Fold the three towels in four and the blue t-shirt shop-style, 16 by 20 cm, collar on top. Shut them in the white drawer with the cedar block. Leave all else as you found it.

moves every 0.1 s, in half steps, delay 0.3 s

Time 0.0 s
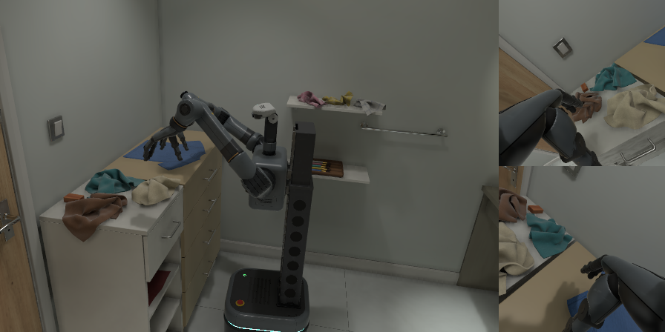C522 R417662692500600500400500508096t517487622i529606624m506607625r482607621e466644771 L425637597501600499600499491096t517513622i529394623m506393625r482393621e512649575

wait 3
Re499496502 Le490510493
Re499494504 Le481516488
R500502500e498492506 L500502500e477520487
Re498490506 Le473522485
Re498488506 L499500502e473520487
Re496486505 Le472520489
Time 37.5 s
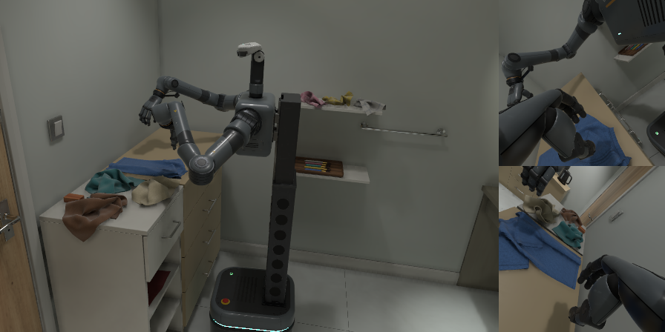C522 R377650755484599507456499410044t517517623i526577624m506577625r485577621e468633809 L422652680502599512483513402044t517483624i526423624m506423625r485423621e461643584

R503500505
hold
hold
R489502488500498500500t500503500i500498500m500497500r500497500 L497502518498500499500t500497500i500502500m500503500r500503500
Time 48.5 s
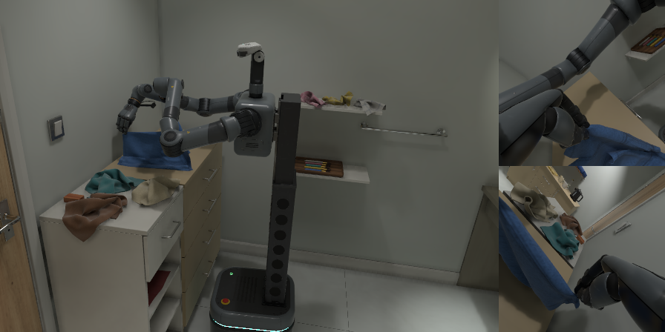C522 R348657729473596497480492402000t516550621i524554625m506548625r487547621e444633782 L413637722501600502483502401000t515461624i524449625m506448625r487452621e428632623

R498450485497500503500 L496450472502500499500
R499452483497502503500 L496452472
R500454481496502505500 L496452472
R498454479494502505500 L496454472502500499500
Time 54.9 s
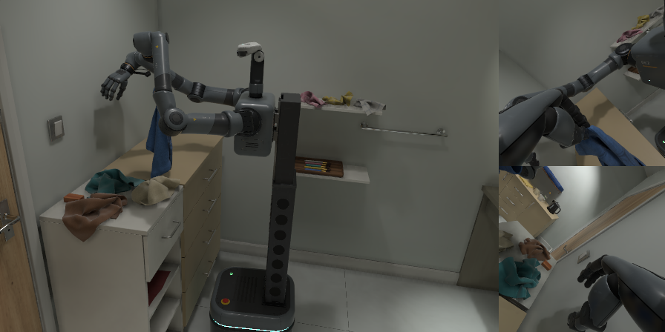C522 R347608703469594483477475406059t515507623i527583626m506582626r484583621e435611767 L408583683504599513480513403000t515461624i524450625m506448625r487452621e432606608

R523514541501494484500 L512490516499506502500
R524514539501494484500t501501501 L512492516500506500500
R524516537501496484500 L514492517500506500500
R525518535501496484500 L513494519502506501500
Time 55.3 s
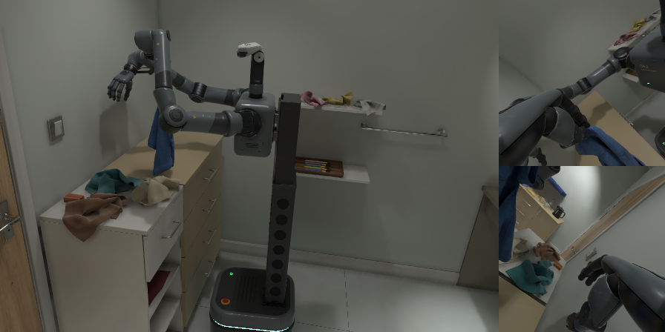C522 R353611712481597483477479405063t516506623i527586625m506587625r484586621e437612772 L410581686504599513476514404000t515461624i524450625m506448625r487452621e432603609

R526518531501496484500 L513494519502504501500
R527518529501496484500 L513494519500504500500
R525518527501496484500 L515496519500506500500
R526518523501496484500 L517498520500506500500
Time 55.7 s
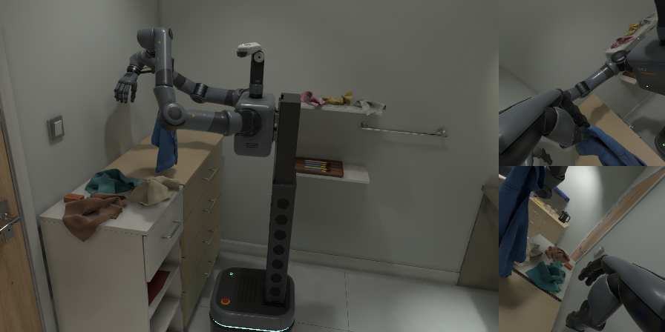C522 R358614719491598483478481404063t517507624i527586625m506587625r484586621e438613776 L412579689504599513472514405000t515461624i524450625m506448625r487452621e430602612

R528518519501496482500 L515498519500506500500
R526518516500496481500 L515498519500506500500
R524520516500496481500 L516498522500508500500
R527522515502496480500 L520498525502510501500
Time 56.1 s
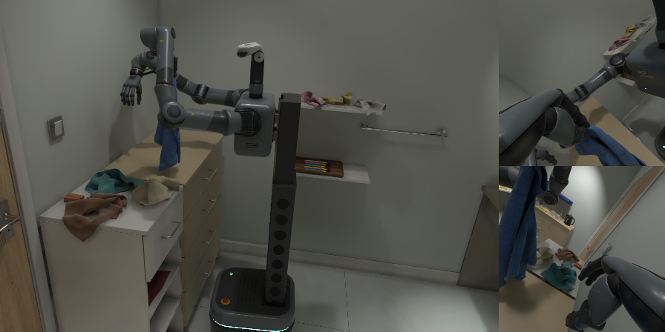C522 R365619726506598483479485403062t517507624i527586625m506587625r484586621e439615779 L416579694505599513468514406000t515461624i524450625m506448625r487452621e429601615

R531522514502496480500 L521500527502510501500
R534522511500498479500 L523500528500510500500
R534524511500498479500 L525500529500510500500
R537524509503496478500e509512513 L526500531500510500500
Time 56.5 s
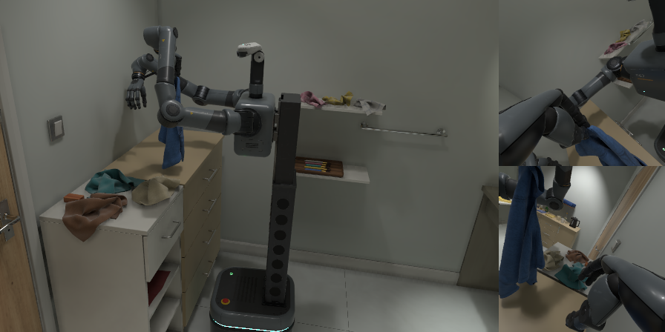C522 R371623729521597484480489403062t517507624i527586625m506587625r484586621e440618780 L420578699505599513462514409000t515461624i524450625m506448625r487452621e428601619

R537526507503496478500e510512516 L525500533500510500500
R537526507502498480500e514514521 L527498534500510500500
R541528504500498479500e513508525 L529500536500510500500
R541528502500498479500e514510523 L531500537500510500500
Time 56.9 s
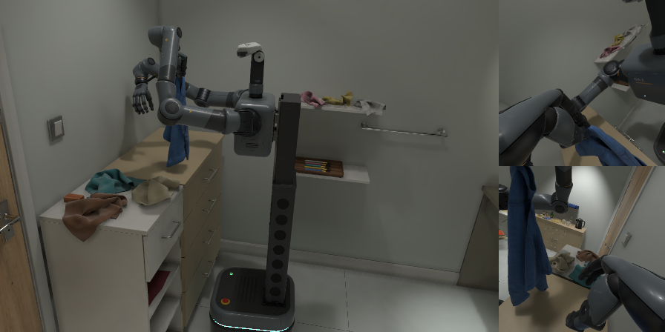C522 R378627731534593486480492402062t517507624i527586625m506587625r484586621e442621783 L424579705506599513456514411000t515461624i524450625m506448625r487452621e427600623

R542528500500498479500 L532500537500510500500
R538526499501498482500 L529498534500508500500
R532522497501496484500 L525500529500508500500
R526518498500498487500 L518500522
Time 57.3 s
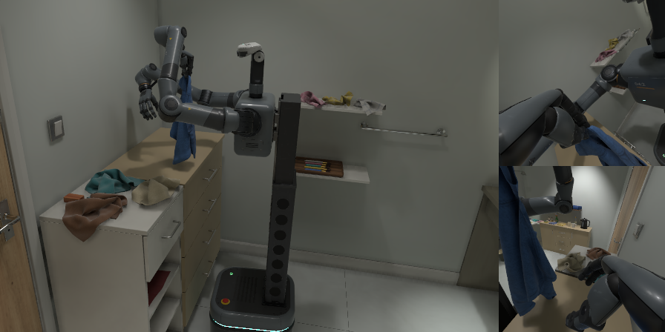C522 R389634733550586488481497402062t517507624i527586625m506587625r484586621e445624788 L431578714507599512448514416000t515461624i524450625m506448625r487452621e426598630

R518512497500500492500e505500510 L512500514502504499500
R509506499e503492509 L506498506
R502500499501500498500
R501500498 L500500500
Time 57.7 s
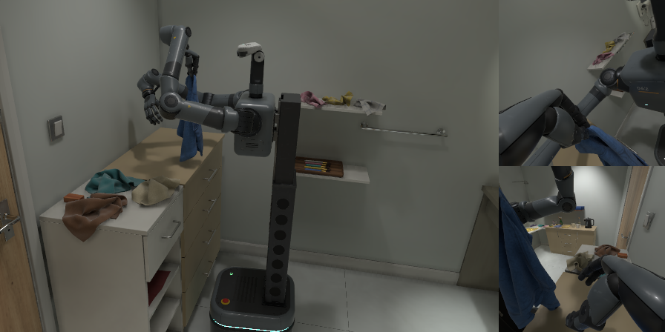C522 R395638732559580489482499402062t517507624i527586625m506587625r484586621e448628791 L436578720508599511444514418000t515460624i524450625m506448625r487452621e425597635

hold
hold
hold
hold
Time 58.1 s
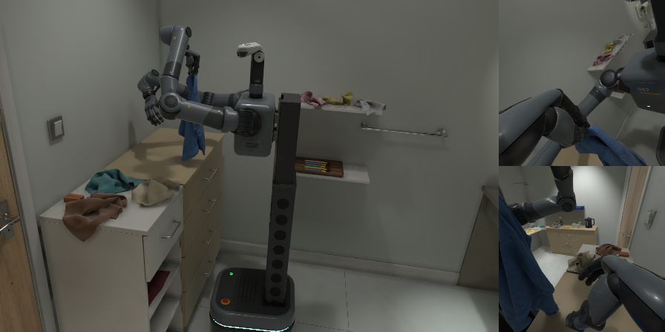C522 R396639732560579489482500402062t517507624i527586625m506587625r484586621e448627792 L436578720508599512444515419000t515460624i524450625m506448625r487452621e425597636

hold
hold
hold
hold
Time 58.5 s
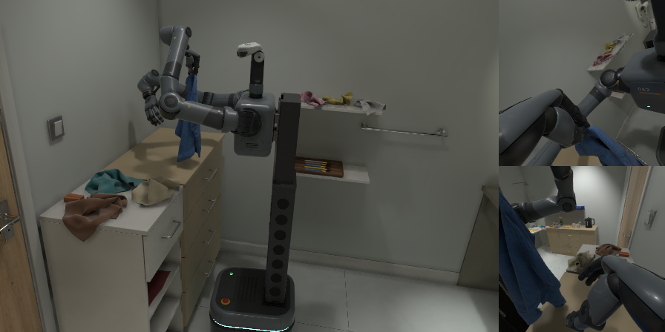C522 R396639732560579489482500402062t517507624i527586625m506587625r484586621e448627792 L436578720508599512444515419000t515460624i524450625m506448625r487452621e425597636

hold
hold
hold
hold
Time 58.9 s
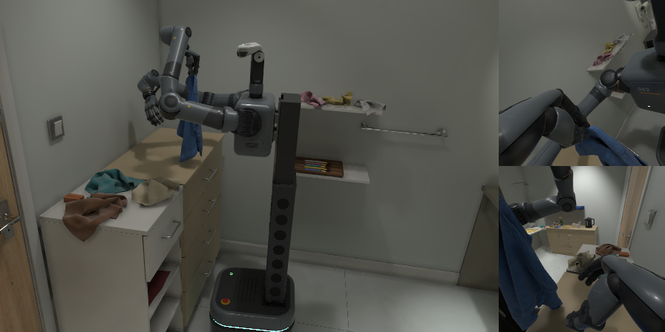C522 R396639732560579489482500402062t517507624i527586625m506587625r484586621e448627792 L436579720508599512444515419000t515460624i524450625m506448625r487452621e425597636

hold
hold
hold
hold
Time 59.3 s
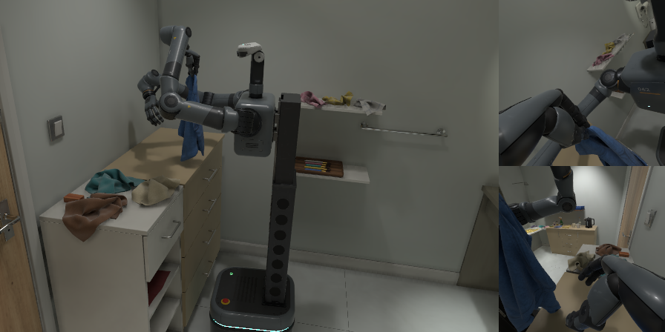C522 R396639732560579489482500402062t517507624i527586625m506587625r484586621e448627792 L436578720508599512444515419000t515460624i524450625m506448625r487452621e425597636

hold
hold
hold
hold
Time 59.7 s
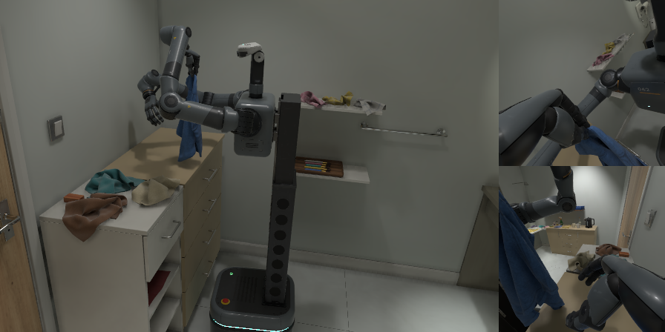C522 R396639732560579489482500402062t517507624i527586625m506587625r484586621e448627792 L436578720508599512444515419000t515460624i524450625m506448625r487452621e425597636

hold
hold
hold
hold
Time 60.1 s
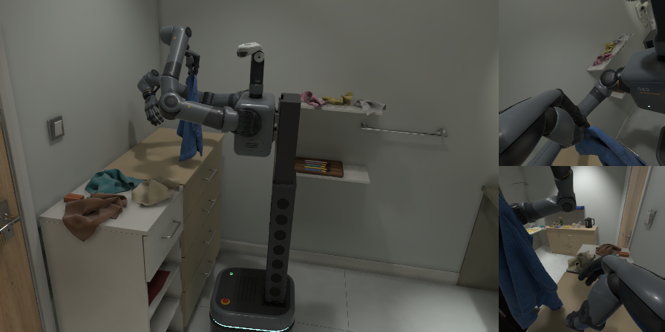C522 R396639732560579489482500402062t517507624i527586625m506587625r484586621e448627792 L436578720508599512444515419000t515460624i524450625m506448625r487452621e425597636

hold
R507502496t500503500i500498500m500497500r500498500
R515504492501504498500t500504500i500499500m500498500
R521508488499508498500t501517499i499492500m500495499r500498500
R526510485499510498500t500500499i500501500m500499500
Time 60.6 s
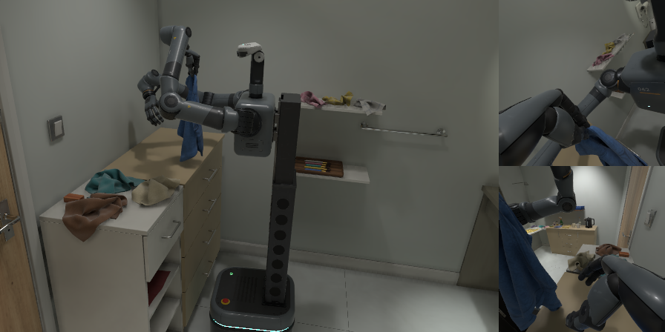C522 R396639732560579489482500402062t517507624i527586625m506587625r484586621e448627792 L436578720508599512444515419000t515460624i524450625m506448625r487452621e425597636

R531512482499510498500t500497500i500500499 L502500501498500501500
R533512481499512498500m500501500
R532514483499512498500 L501498498500500500500
R532516485501510498500 L501498498
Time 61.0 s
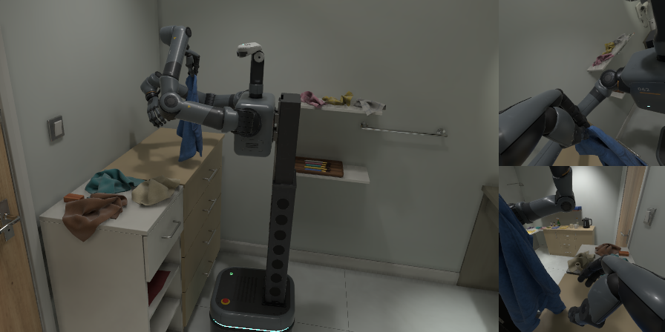C522 R400641729561578486478500403048t517517623i527581625m506583624r484584621e452630795 L436578720508599512444515419000t515460624i524450625m506448625r487452621e425597636

R534518483499510498500
R534518485499508498500
R533518487499506496500
R533518487499504496500
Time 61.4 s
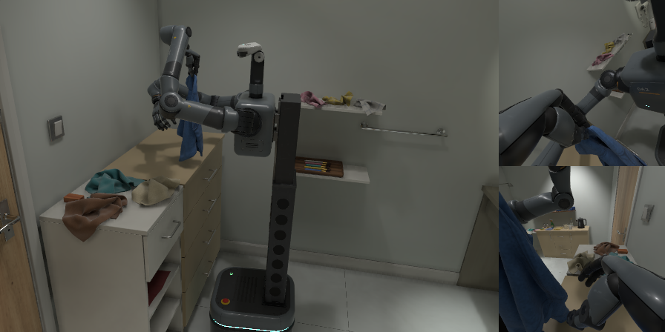C522 R407643726561577481470500404057t517510624i527583624m506584625r484584621e458634800 L436578720508599511444514419000t515460624i524450625m506448625r487452621e425597636

R529516488499504498500
R526514491499502498500
R519512493499502498500
R514508496
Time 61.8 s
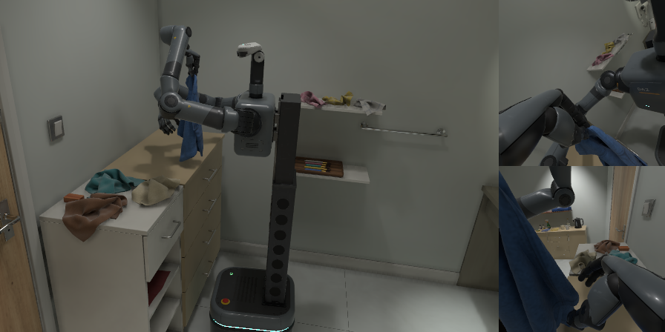C522 R415648722561576477465500406057t517510624i527583624m506584625r484584621e463637804 L436578720508599512444514419000t515460624i524450625m506448625r487452621e425597636

R507504498
hold
hold
R502496501
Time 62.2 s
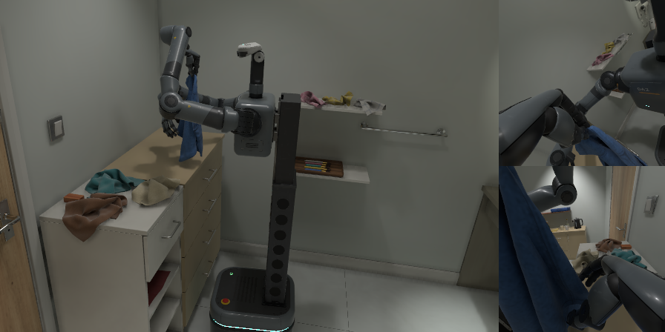C522 R419650721562575476463500407057t517510624i527583624m506584625r484584621e467639806 L436578720508599512444514419000t515460624i524450625m506448625r487452621e425597636

R502492501
R502488501499500498500
R502488501
R502494501
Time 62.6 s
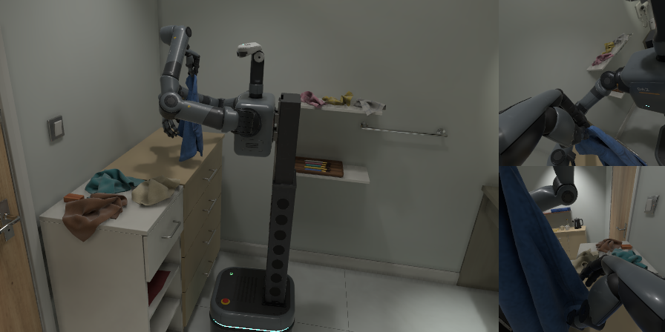C522 R420650721562575476463500407057t517510624i527583624m506584625r484584621e467639806 L436578720508599512444514419000t515460624i524450625m506448625r487452621e425597636

hold
hold
Rt500503500i500497500m500497500r500497500
Rt500505500i499495500m500495500r500495500
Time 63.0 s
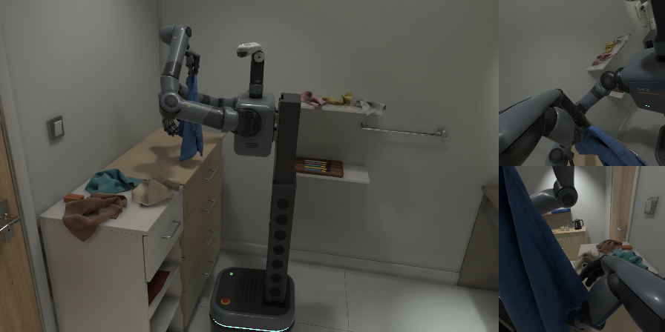C522 R420648721563574475463500407057t517510624i527583624m506584625r484584621e467638806 L436578720508599512444514419000t515460624i524450625m506448625r487452621e425597636

Ri499495500m500495500
Rt500504500i500495500m500495500r500495500
Rt500504500i500495500m500495500r500495500
Rt500504500m500495500r500495500
Rt500504500i500496500m500495500r500495500
Rt500504500i500496500m500495500r500495500
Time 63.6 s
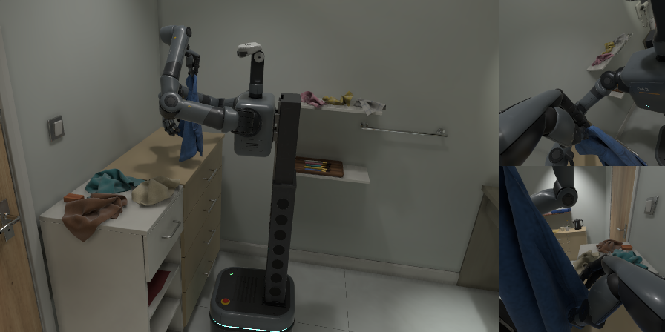C522 R420648721563574475463500407047t517515624i526578624m506578625r485579621e467638806 L436578720508599512444514419000t515460624i524450625m506448625r487452621e425597636

Rt500504500i500496500m500495500r500495500
Rt500505500i500496500m500495500r500495500
Rt500505500i500496500m500495500r500495500
Rt500505500i500496500m500495500r500495500
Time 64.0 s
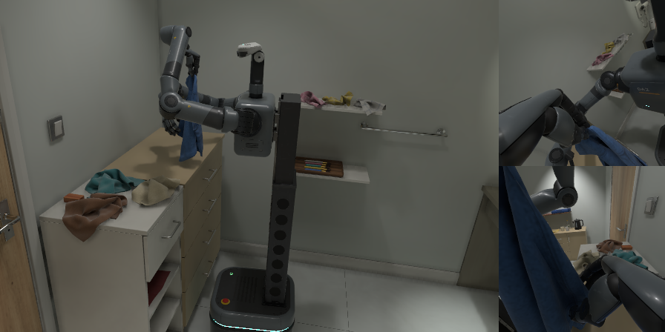C522 R420648721563574475463500407036t517519624i526573624m506572625r485572621e467638806 L436578720508599512444514419000t515460624i524450625m506448625r487452621e425597636

Rt500505500i500496500m500495500r500495500
Rt500505500i500496500m500495500r500495500
Rt500505500i500496500m500495500r500495500
Rt500505500i500496500m500495500r500495500
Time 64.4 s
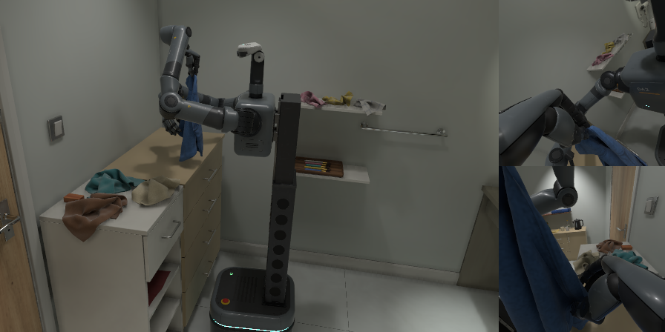C522 R420648721563574475463500407027t517524624i525568624m506566625r486567621e467638806 L436578720508599512444514419000t515460624i524450625m506448625r487452621e425597636

Rt500506500i500496500m500495500r500494500
Rt500506500i500496500m500495500r500494500
Rt500506500i500496501m500495500r501494500
Rt500506500i500496501m500495500r501494500
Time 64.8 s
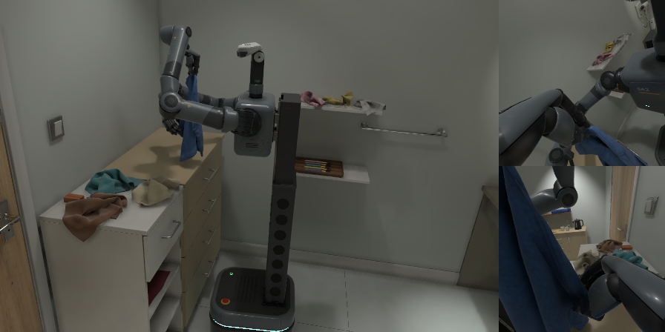C522 R420648721563574475463500407014t517531624i525563624m506559625r486560621e467638806 L436578720508599512444514419000t515460624i524450625m506448625r487452621e425597636

Rt500506500i499495500m500495500r501494500
Rt500506499i499493499m500494499r500495500
Rt500508499i499492499m500494499
Rt500504499i499492499
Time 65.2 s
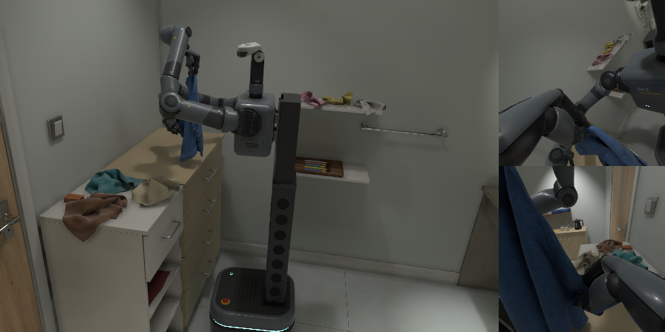C522 R420648721563574475463500407002t517538624i525559625m506553625r487553621e467638806 L436578720508599512444514419000t515460624i524450625m506448625r487452621e425597636

Rt500506498m500497498
Rt501515496i499492497m500494497
Rt502523492i499489495m500492496
Rt503528489i499487494m500490495
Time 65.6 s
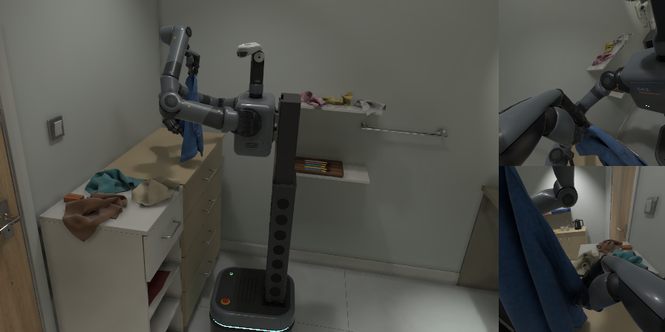C522 R420648721563574475463500407000t517537625i524554626m506552626r487548621e467638806 L436578720508599512444514419000t515460624i524450625m506448625r487452621e425597636

hold
Rt503527490
hold
hold
